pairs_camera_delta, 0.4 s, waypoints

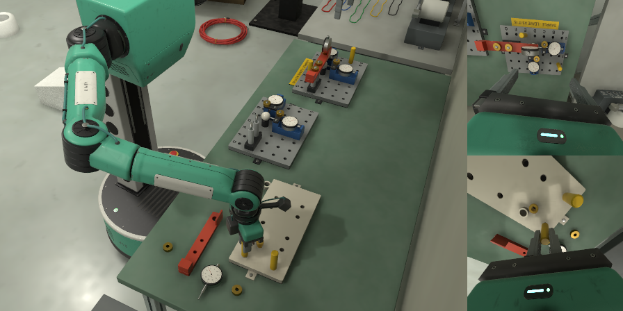R 29 223 1129, 0 71 71, 33 67 -67, 17. L 393 -524 1593, 0 71 71, 53 -60 60, 110. Base. Camera 1028, 0 -71 -71

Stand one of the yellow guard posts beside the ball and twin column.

R: position x=+2 y=-51 z=-2 rotation rx=+0.0 ry=+0.1 rz=+0.0 grip=-9 | L: position x=+0 y=+0 z=+0 rotation rx=-0.1 ry=+0.0 rz=+0.0 | base forward=+0 left=+0 turn_left=+0.0
